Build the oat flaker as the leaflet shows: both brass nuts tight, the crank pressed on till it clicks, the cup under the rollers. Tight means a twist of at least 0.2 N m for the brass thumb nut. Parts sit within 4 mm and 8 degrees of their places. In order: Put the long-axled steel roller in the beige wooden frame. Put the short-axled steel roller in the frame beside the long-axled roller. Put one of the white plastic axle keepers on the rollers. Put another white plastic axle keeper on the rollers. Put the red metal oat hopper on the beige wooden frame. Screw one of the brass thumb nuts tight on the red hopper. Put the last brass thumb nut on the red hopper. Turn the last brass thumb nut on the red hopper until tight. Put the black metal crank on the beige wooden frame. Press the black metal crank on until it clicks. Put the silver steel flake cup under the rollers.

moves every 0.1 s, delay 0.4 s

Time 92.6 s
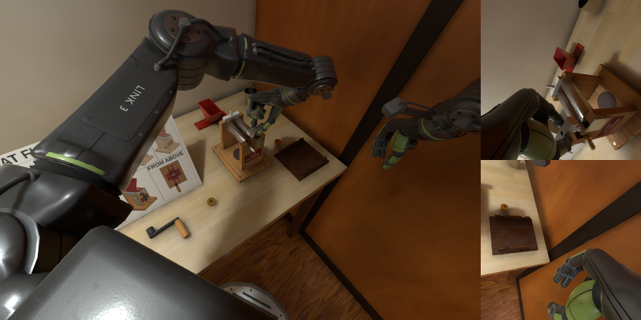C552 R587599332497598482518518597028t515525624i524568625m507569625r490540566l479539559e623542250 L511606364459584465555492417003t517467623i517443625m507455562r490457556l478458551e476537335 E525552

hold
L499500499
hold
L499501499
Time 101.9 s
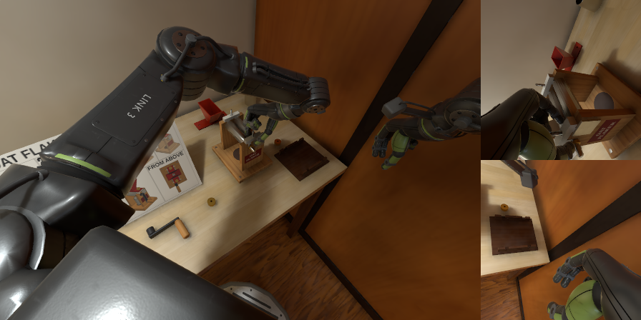C552 R587599332497598482518518597028t515525624i524568625m507569625r490540566l479539559e623542250 L509615364456584469554498416018t515475624i515429626m506456571r490459562l479460556e476542335 E525552

L499499499m500500503r500501501
L499492498m500500503r500501501
L499484496i500500499
L499477495
L500474494m500500499
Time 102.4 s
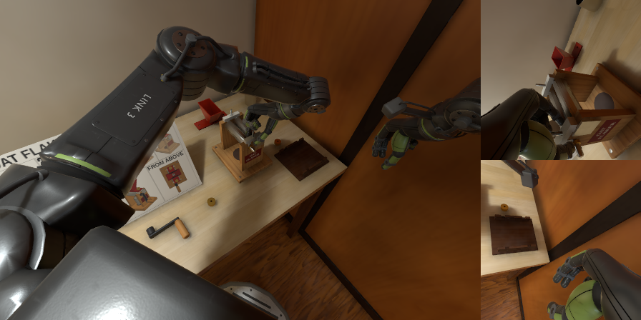C552 R587599332497598482518518597028t515525624i524568625m507569625r490540566l479539559e623542250 L509614364456584469554498416016t515475625i515432626m506457573r490459565l479461559e476542335 E525552

L501476495i500499500
L500483496
L499490497
L499496499
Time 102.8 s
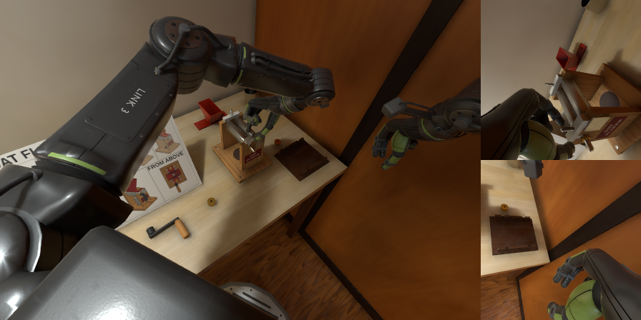C552 R587599332497598482518518597028t515525624i524568625m507569625r490540566l479539559e623542250 L509606362456584469554498416015t515475625i515432625m506456576r490460566l479461559e475538335 E525552

hold
hold
hold
Lt500503501i500495502m500500503
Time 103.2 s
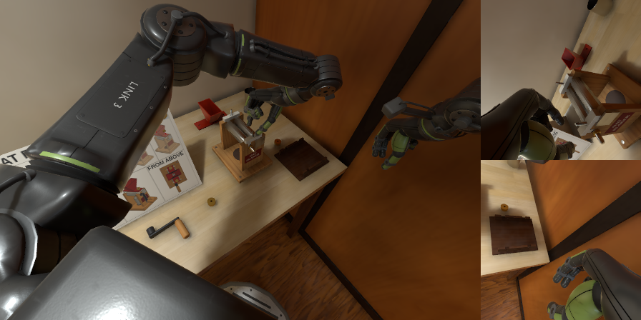C552 R587599332497598482518518597028t515525624i524568625m507569625r490540566l479539559e623542250 L510601361456584469554498416016t515475625i515432625m506457575r490460566l479461559e474535335 E525552

Lt500514502i501484503m499499518
Lt500527500i504473501m498480540
Lt500532498i504471498m497453546
Lt500525496i506478496m501445531
L499499499t500514497i505488497m502456511
Li504496499m502476501
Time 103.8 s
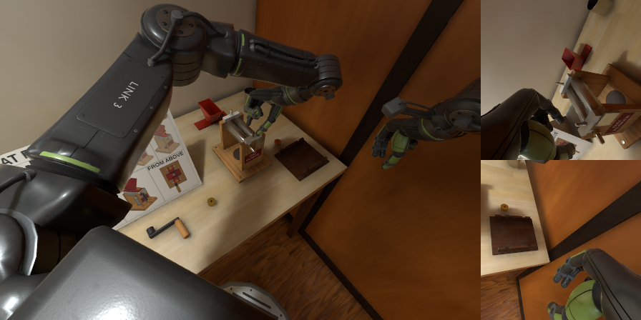C552 R587599332497598482518518597028t515525624i524568625m507569625r490540566l479539559e623542250 L510601361456584469554497416028t515482626i516421628m506457585r490460566l479461559e474535335 E525552

hold
hold
hold
R503492490 L502489496500504499500t500492502i500504501m500505500
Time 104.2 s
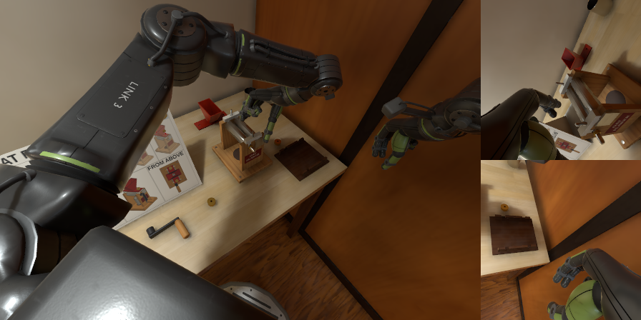C552 R587599332497598482518518597028t515525624i524568625m507569625r490540566l479539559e623542250 L510601361456584469554497416096t515511623i522397625m506400625r490460566l479461559e474535335 E525552

R507485479 L506479492499509499500t500491502i500512501m500512500
R512477468 L510469488499513498500t500492501i500506501e499475494
R515473462 L511464487499515497500t500495500i500504500m500504500e497469492
R516472461 L507466494499517497500t500497500i500502500m500502500
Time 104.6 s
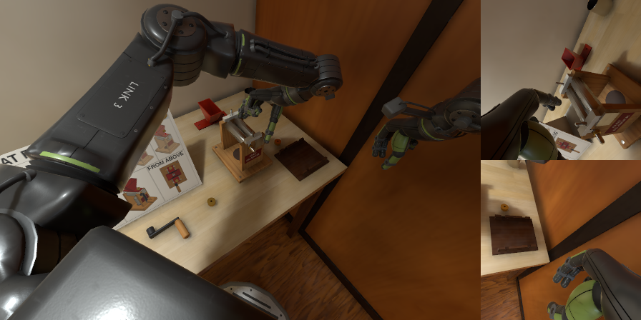C552 R587599332497598482517518597028t515525624i524568625m507569625r490540566l479539559e623541248 L510601361456584469553497415096t515512623i524394624m506394626r490460566l479461559e474534334 E525552

R514474464 L500473504498518497500t500497501m500502500
R510480473 L491483519497518497500t500499500m500502500
R506486483 L483491530497517497500t500494500i500501500m500502500r500500499
R502492492 L478497536497517497500t500488501i500504501m500505500r500500497l500499498
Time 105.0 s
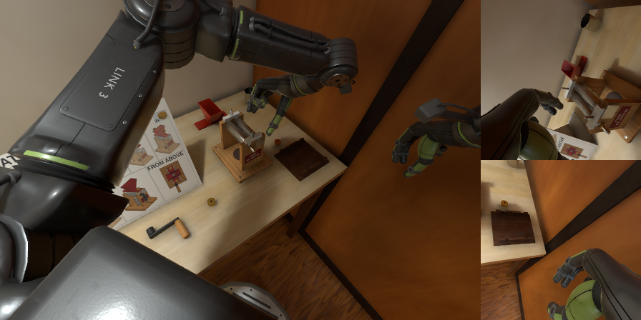C552 R593589318497599483518517597028t515525624i524568625m507569625r490540566l479539559e628538233 L514588357453586478535495406084t515502625i524403626m506404626r490460566l479461559e471523332 E525552

R499496497 L476500538497518497500t500499500i500501500m500501500r499500500l500499500
L476504538498518498500t500505500i500499500m500498500r500500501l500500501e468505503
L476507537498518498500t500508499e471507502
L477511535497518498500e473512503
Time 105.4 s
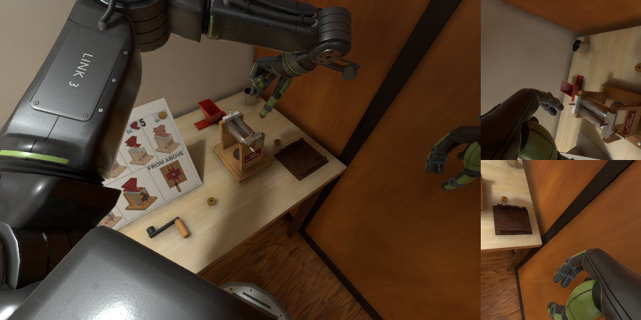C552 R598582308497598483518517597028t515525624i524568625m507569625r490540566l479539559e630538224 L510581367452587487508490401077t515498625i523406626m506406626r490460566l479461559e459521334 E525552

L477515534497518498500e475515503
L478520533497518498500
L478523532497518499500
L478525531497518499500
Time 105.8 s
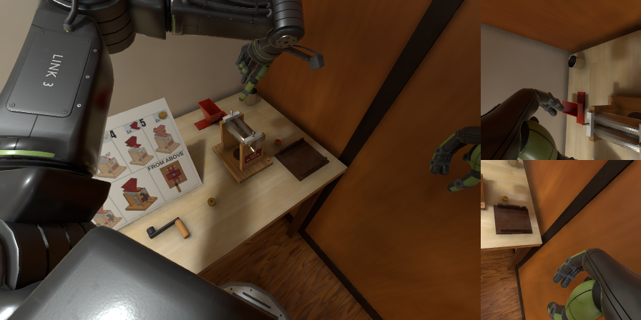C552 R598581307497598482518518597028t515525624i524568625m507569625r490540566l479539559e630538224 L501584384453588496481486403079t515500625i523406626m506406626r490460566l479461560e446524335 E525552

L479527530497518499500
L479528530496518499500
L479527530496518499500
L480526530497518499500
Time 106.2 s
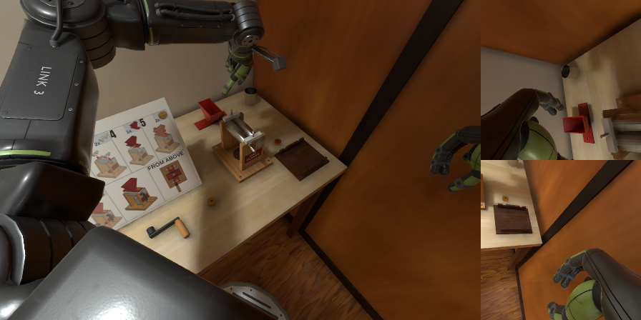C552 R598581307497598482518518597028t515525624i524568625m507569625r490540566l479539559e630538224 L491593399455589504455481413080t515501625i523406626m506405626r490460566l479461560e437532336 E525552

L480527529497517499500
L482530524498515499500
L485533518498511499500
L490529510499506500500
